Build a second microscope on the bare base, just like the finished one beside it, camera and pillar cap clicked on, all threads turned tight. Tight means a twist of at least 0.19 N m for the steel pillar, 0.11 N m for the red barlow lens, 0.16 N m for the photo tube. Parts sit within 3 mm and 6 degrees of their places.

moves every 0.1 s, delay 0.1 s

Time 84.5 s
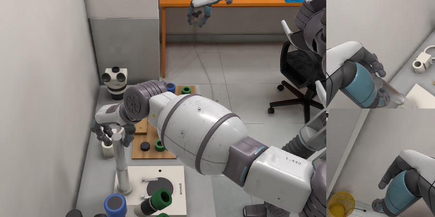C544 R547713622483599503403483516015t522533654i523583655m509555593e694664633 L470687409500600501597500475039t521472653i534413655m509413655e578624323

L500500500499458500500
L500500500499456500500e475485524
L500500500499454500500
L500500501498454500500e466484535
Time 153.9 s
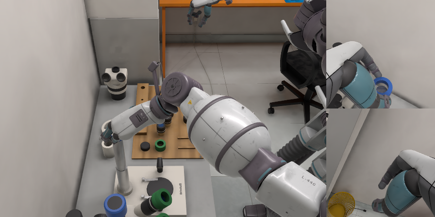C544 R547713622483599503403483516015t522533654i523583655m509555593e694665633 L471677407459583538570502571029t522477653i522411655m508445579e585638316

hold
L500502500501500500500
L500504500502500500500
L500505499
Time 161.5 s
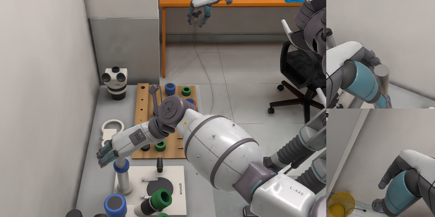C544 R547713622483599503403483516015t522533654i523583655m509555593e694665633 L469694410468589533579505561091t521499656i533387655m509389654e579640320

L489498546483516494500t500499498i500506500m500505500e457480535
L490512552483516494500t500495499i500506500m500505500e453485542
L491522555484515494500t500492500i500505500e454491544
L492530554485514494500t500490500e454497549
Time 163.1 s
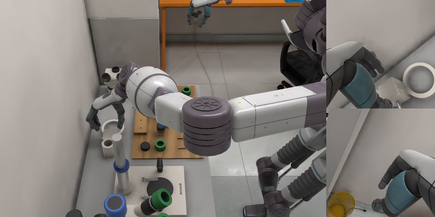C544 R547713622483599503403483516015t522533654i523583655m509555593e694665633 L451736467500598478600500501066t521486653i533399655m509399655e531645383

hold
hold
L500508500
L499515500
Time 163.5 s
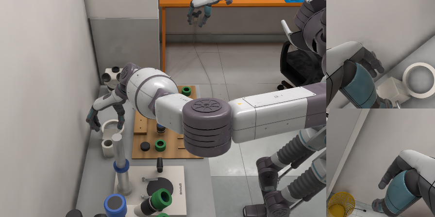C544 R547713622483599503403483516015t522533654i523583655m509555593e694665633 L451736467500598479600501501066t521486653i533399655m509399655e531645383

L500520500
L500520500
L500517499e499508503
L500514500e500505502
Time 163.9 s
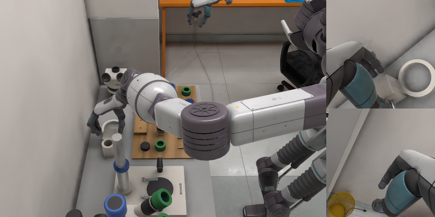C544 R547713622483599503403483516015t522533654i523583655m509555593e694665633 L450744467500598479600500501066t521486653i533399655m509399655e530650384

hold
L500503500
L500500500
hold
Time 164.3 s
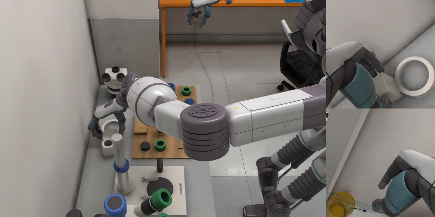C544 R547713622483599503403483516015t522533654i523583655m509555593e694665633 L450746467500598479600500501066t521486653i533399655m509399655e530651385

Lt500498500i500502500m500502500
Lt500495500i500505500m500505500
hold
Lt500495500i500505500m500505500
Lt500496500i500505500m500505500
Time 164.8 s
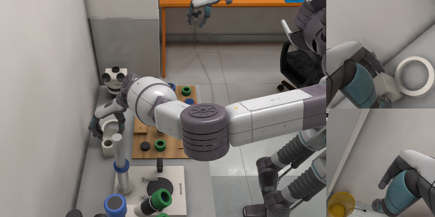C544 R547713622483599503403483516015t522533654i523583655m509555593e694665633 L450746467500598479600500501056t522481653i533404655m509404655e530651385

Lt500496500i500505500m500505500
Lt500496500i500505500m500505500
Lt500501500i500505500m500505500
Lt500489498i500505499m500505498
Lt502475495i499511497m500511496
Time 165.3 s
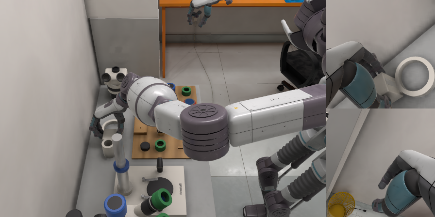C544 R547713622483599503403483516015t522533654i523583655m509555593e694665633 L450746467500598479600500501048t522478653i534410655m509410654e530651385

Lt503464491i498515496m500515495
hold
Lt503465491i498517497m499517495
Li499518496
hold
L500499500
L500492500
L500483499500501500500
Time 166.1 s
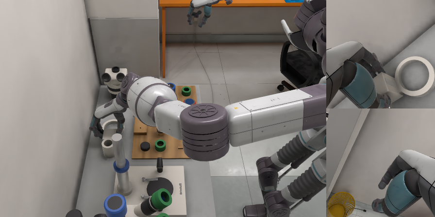C544 R546713622483599503403483516015t522533654i523583655m509555593e694665633 L450746467500598479600500501046t522476653i534410654m509410654e530651385

L501469496500506500500e505480486
L504457491500511500500e509473476
L507448483500517500500e515468463
L511444477501522499500e521468454
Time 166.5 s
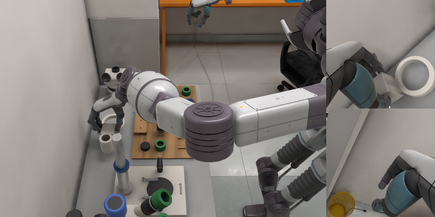C544 R546713622483599503403483516015t522533654i523583655m509555593e694665633 L451731464497598479599500487046t522476653i534410654m509410655e534641375

L513443473501524498500e526469451
L514443472501524499500e529470453
L515444472501524499500e531473455
L516446472501524499500e532479457
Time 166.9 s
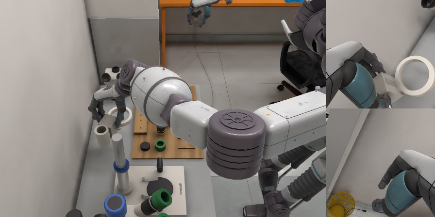C544 R546713621483599503403483516015t522533654i523583655m509555593e694665633 L457709453491598481589499454046t522476653i534410654m509410655e546630356

L517445472500523499500e533481460
L518444472500522499500e532485464
L520445471501522499500e531487468
L520448470501521499500
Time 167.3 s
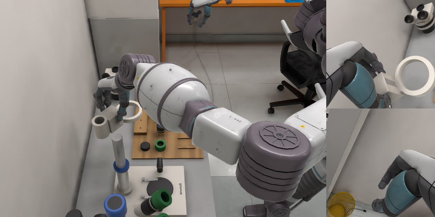C544 R546713622483599503403483516015t522533654i523583655m509555593e694665633 L464688441486598485569499428046t522476653i534410654m509410655e559623340

L522448468501521499500
L523450467500521500500
L525454464500521500500e528502475
L527458463500520500500e529502476
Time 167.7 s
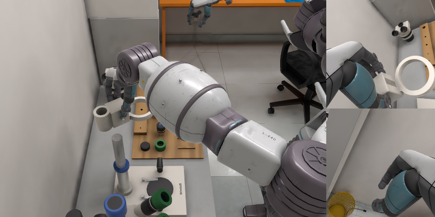C544 R546713622483599503403483516015t522533654i523583655m509555593e694665633 L473669428482598490545499410046t522476653i534410654m509410655e571624329

L527468463500517500500e529504477
L524479466500513500500e525505481
L518497475e520506485
L512509484
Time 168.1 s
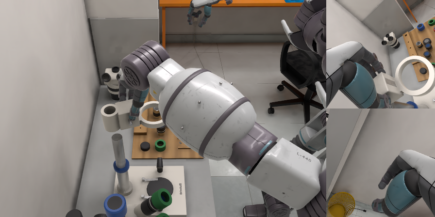C544 R547713621483599503403483516015t522533654i523583655m509555593e694665633 L483661414479598494527500404046t522476653i534410654m509410655e582626320

L506515493
L501514498
L500508500
hold
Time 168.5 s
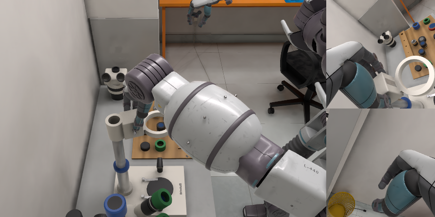C544 R546713622483599503403483516015t522533654i523583655m509555593e694665633 L484667412480598494527499404046t522476653i534410654m509410655e584629318

hold
hold
L501497501
hold
hold
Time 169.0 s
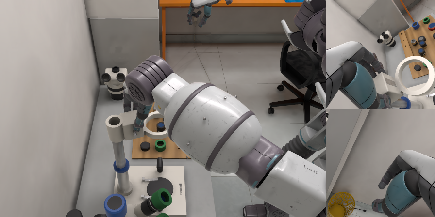C544 R546713622483599503403483516015t522533654i523583655m509555593e694665633 L485667412480598494527499404046t522476653i534410654m509410655e584629318

L501497501
hold
L501497501
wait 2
L501499500499501502500
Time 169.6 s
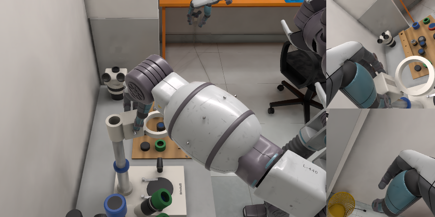C544 R546713622483599503403483516015t522533654i523583655m509555593e694665633 L484667413480598494527499404046t522476653i534410654m509410655e584629319

L501501501499502503500
L501502501
L501502500
L500501500
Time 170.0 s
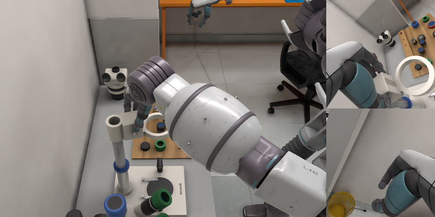C544 R546713622483599503403483516015t522533654i523583655m509555593e694665633 L484668413478597493526499403046t522476653i534410654m509410655e584630318

L501501500
L501501501
L501502500
hold
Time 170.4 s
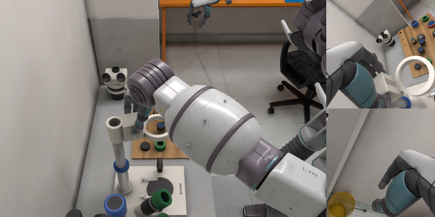C544 R546713622483599503403483516015t522533654i523583655m509555593e694665633 L484670413478597493526499403046t522476653i534410654m509410655e584630318

hold
hold
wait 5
L501507500
L501516500e502504498
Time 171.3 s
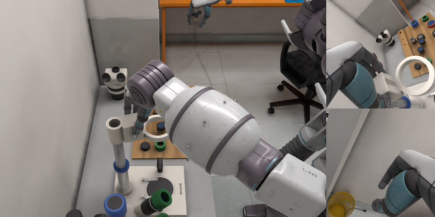C544 R546713622483599503403483516015t522533654i523583655m509555593e694665633 L484670413478597493526499403046t522476653i534410654m509410655e584631318

L501525500e503506497
L501526500e500508499
L501529500e501509498
L501530500e501509498
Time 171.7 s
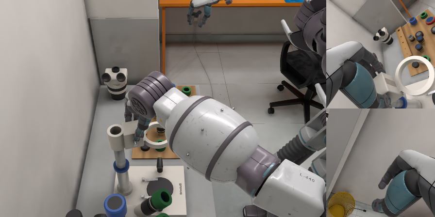C544 R546713622483599503403483516015t522533654i523583655m509555593e694665633 L484681413478597493526499403046t522476653i534410654m509410655e584634317

L501527500
L501529500
L501528500
L501526501
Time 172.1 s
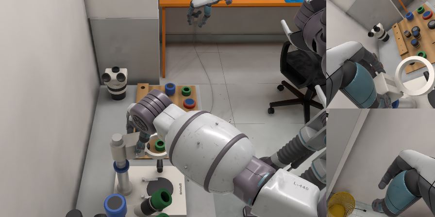C544 R546713622483599503403483516015t522533654i523583655m509555593e694665633 L484694413478597493526499403046t522476653i534410654m509410655e584639317

L501518500
L501511500e500502500
L501506501e500499500
L501505501e500499500
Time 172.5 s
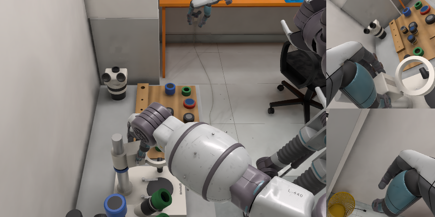C544 R546713622483599503403483516015t522533654i523583655m509555593e694665633 L484702413478597493526499403046t522476653i534410654m509410655e584641317

hold
hold
hold
L500503500t501482497i499509499m500509498
Lt501500500i500501500m500501500
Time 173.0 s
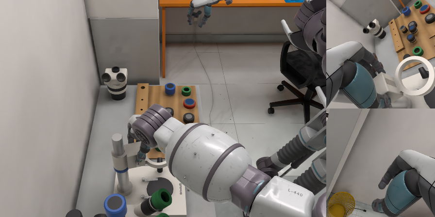C544 R547713622483599503403483516015t522533654i523583655m509555593e694665633 L484703413477597493526499403046t522476653i534410654m509410654e584641317

Lt500501500i500499500m500499500
hold
Lt500499500i500499500m500499500
Lt500500499i500499500m500499500
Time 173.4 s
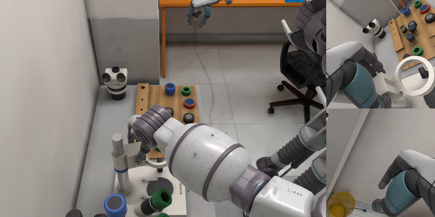C544 R547713622483599503403483516015t522533654i523583655m509555593e694665633 L484704413478597493526499403050t522479653i534408655m509408655e584641317

Lt500504500i500495500m500495500
Lt500507500i500490500m500490500
L500499500t500508500
Lt500504500i500495500
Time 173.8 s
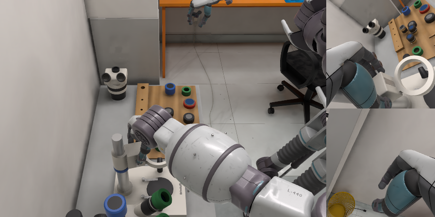C544 R547713622483599503403483516015t522533654i523583655m509555593e694665633 L484704413478597493526499403064t522485653i534400655m509400655e584641317

Lm500499500
L500500500t500499500
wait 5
L499500500
hold
hold
hold
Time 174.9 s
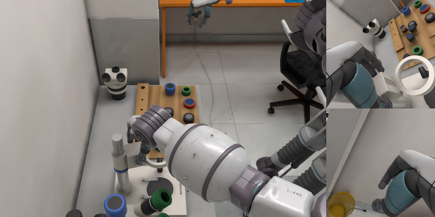C544 R547713622483599503403483516015t522533654i523583655m509555593e694665633 L484704413478597493526499403066t522485653i534399655m509399655e584641317

L502493500
L504487501
L504483501
L504485501
L502490501
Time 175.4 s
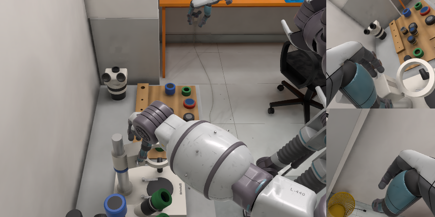C544 R547713622483599503403483516015t522533654i523583655m509555593e694665633 L485699413477597493526499403066t522485653i534399655m509399655e585639316

hold
hold
hold
L501496504501493500500t500498500i500502500m500502500
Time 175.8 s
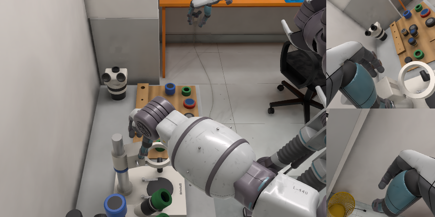C544 R547713622483599503403483516015t522533654i523583655m509555593e694665633 L486697413478597493526499403066t522485653i534399655m509399655e585639316

L502491508502485499500t500495500i500505500m500505500
L502485512503477499500t500495500m500505500e501486501
L500483515503471498500t500495500i500505500m500505500e497482504
L498486518503468498500t500498500i500502500m500502499e491483508
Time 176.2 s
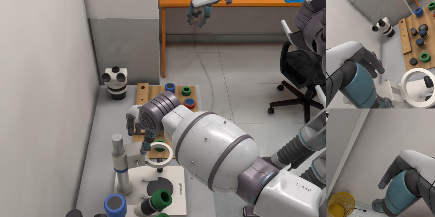C544 R547713621483599503403483516015t522533654i523583655m509555593e694665633 L486693416481598491548502412058t522481653i534403655m509403655e585635317

L496491520504468498500t500488499i499506499m500506498e486486511
L495504521504467498500t499499500i500501500m500501500
L494509523503467498500t500495500i500503500m500503500
L493516525502467499500t500504501i500498501m500498501
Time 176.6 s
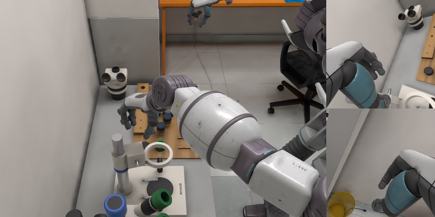C544 R547713622483599503403483516015t522533654i523583655m509555593e694665633 L485691425489599489583503444047t522475653i534407654m509407654e577630323

L493522527502467499500i500499500e461499531
L494529528503467499500e459502535
L494533529503468499500e457506540
L495537530502468500500e456513543
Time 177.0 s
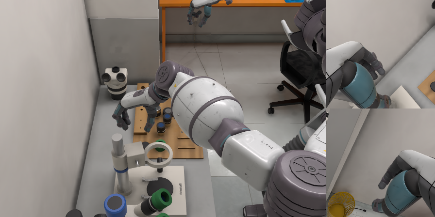C544 R547713622483599503403483516015t522533654i523583655m509555593e694665633 L482700435496599491599503488051t522478654i534406655m509406654e560631336

L497540530502467500500e456517548
L500544530503467500500e459523550
L502547530503467500500e462528551
L506549529503468501500e467533550
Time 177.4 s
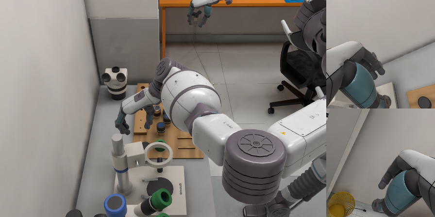C544 R546713622483599503403483516015t522533654i523583655m509555593e694665633 L481717448499600495594502534051t522478654i534406654m509406654e544640356

L509551526503469501500e472537548
L510549520502475501500e481536538
L510547513501483500500e488534527
L507536507501491500500e494524515
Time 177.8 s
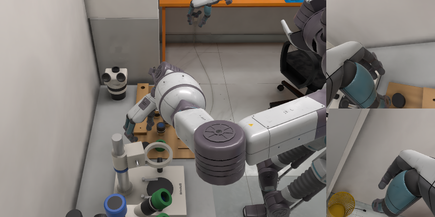C544 R546713622483599503403483516015t522533654i523583655m509555593e694665633 L484737458499600499573501568051t522478654i534406654m509406654e536654371

L504526502
L501513500
hold
hold
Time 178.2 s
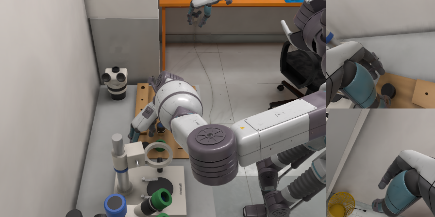C544 R547713622483599503403483516015t522533654i523583655m509555593e694665633 L486746459499600500570501572051t522478654i534406654m509406654e535659373

hold
L500506500
L500512500
L501516500
L500516500
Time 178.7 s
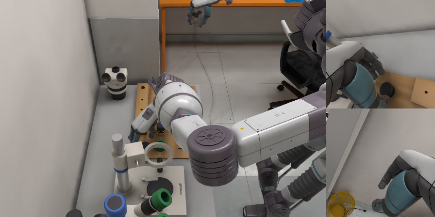C544 R547713622483599503403483516015t522533654i523583655m509555593e694665633 L486749459499600500570500571051t522478654i534406654m509406654e535661373

L500514500
L500511500e500503502
hold
hold
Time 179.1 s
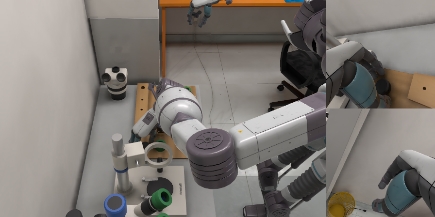C544 R547713622483599503403483516015t522533654i523583655m509555593e694665633 L486754459499600500570500571051t522478654i534406654m509406654e535663374

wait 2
Lt500497500i500501500m500502500
Lt500494500i500505500m500505500
hold
Lt500495500i500505500m500505500
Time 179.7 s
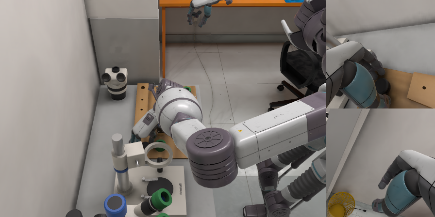C544 R547713622483599503403483516015t522533654i523583655m509555593e694665633 L486754459499600500570500571045t522474654i534409654m509409654e535663374

Lt500495500i500505500m500505500
Lm500505500
Lt500495500i500505500m500505500
Lt499499500i500505500m500501500
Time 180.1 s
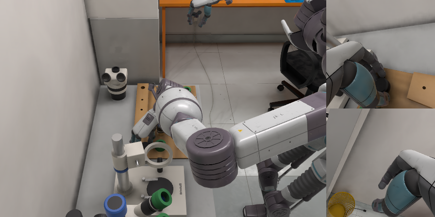C544 R547713622483599503403483516015t522533654i523583655m509555593e694665633 L486754459499600500570501571035t522469654i534414654m509414655e535663374

Lm500499500
Lt500493498i500501499m500503499
Lt502482496i499505499m500508498
Lt502479495i499507498m500510497
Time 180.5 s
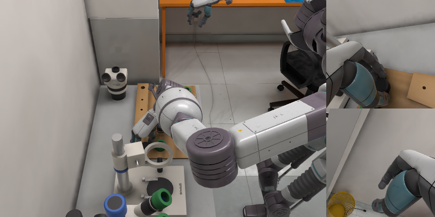C544 R547713622483599503403483516015t522533654i523583655m509555593e694665633 L486754459499600500570500571033t521468653i534416654m509415655e535663374

Lt502482495i499508498
Lt502482495i499510497
Lm499510497
Lt502481495m499511497
